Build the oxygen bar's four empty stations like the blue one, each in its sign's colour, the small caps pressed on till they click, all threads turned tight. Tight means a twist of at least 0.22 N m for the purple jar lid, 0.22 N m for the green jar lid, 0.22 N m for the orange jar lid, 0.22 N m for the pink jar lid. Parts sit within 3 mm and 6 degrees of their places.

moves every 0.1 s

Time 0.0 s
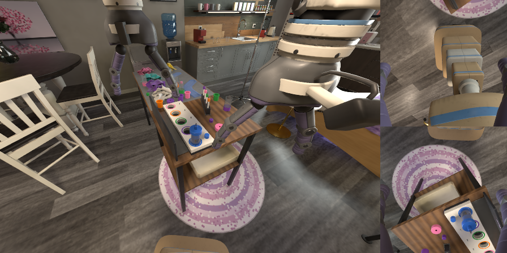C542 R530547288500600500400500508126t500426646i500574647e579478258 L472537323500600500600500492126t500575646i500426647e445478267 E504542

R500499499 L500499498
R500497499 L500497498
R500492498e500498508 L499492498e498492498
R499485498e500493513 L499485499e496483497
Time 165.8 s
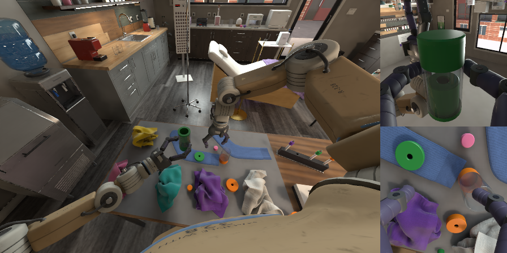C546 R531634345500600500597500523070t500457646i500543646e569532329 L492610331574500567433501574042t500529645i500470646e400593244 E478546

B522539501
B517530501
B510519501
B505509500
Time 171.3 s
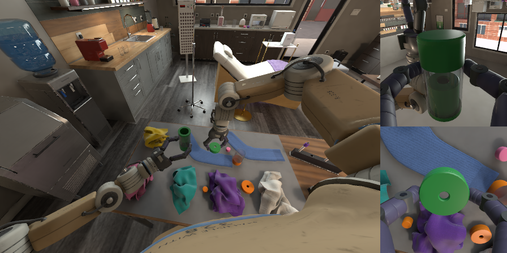C546 R531634345499600500597501524052t500466645i500534646e575537329 L493610332574500567433501574042t500529645i500470646e403593245 E478546

R488434494500491499500e494459496
R481434491500485499500e486452493
R475438488499480499500e479454491
R469439486499474499500e473451486
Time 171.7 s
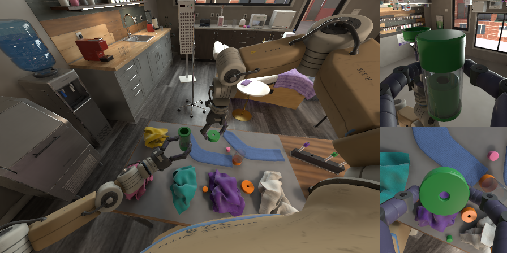C546 R524608342500600501591500542052t500466645i500534646e572519326 L493609332574500567433501574042t500529645i500470646e403593245 E478546

R465443485500471500500e469456484
R461446484500468500500e466460481
R460448483500467500500e464462477
R461453483500467500500e464467475
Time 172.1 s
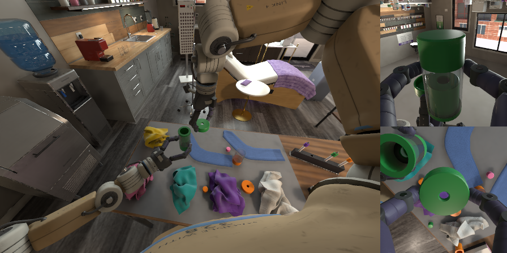C546 R511588337500600501567500574052t500466645i500534646e559500318 L493609332574500567433501574042t500529645i500470646e403593245 E478546

R462460483500468500500
R471479487500476500500
R482496492500484501500
R492502496499492501500
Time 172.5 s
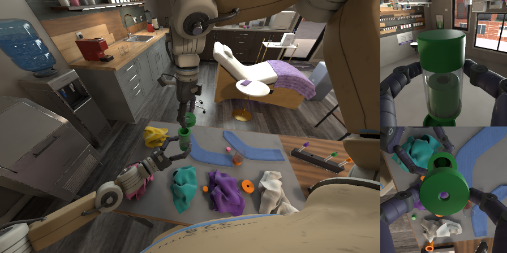C546 R496576331499600501531499595052t500466645i500534646e549494312 L493609332574499567433501574042t500529645i500470646e404593245 E478546

hold
hold
R501499498
hold
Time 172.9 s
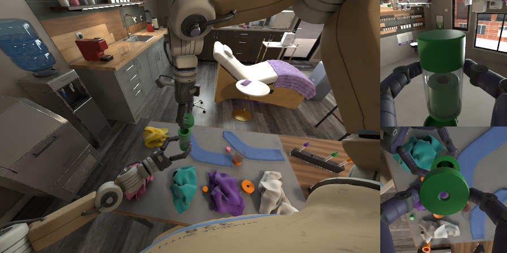C546 R496576331499600500529500596052t500466645i500534646e548494312 L493609332574500567433501574042t500529645i500470646e403593245 E478546

B498496495
B493489486
B488480476
B482473466
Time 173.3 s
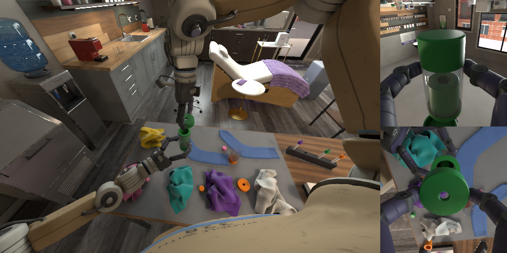C546 R496576331499600500529500596052t500466645i500534646e551494311 L493609332574499567433501574042t500529645i500470646e405593245 E478546

B478466457
B474460449
B471456445
B468453440
